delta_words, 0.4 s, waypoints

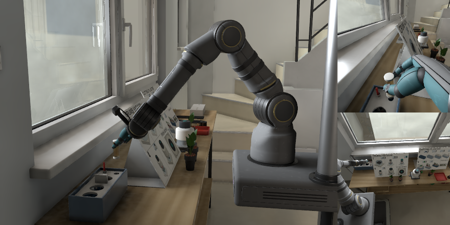R -167 315 1150, -69 69 22, 30 -1 95, 6, tips 13 26 104, 13 53 105, 5 37 54. Base. Camera 487, 0 18 98, 100 0 0

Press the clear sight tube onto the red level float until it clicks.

R left 45 down 8 away 29 ccw 8 close 6t501511497i501489497m500500499 B501500500
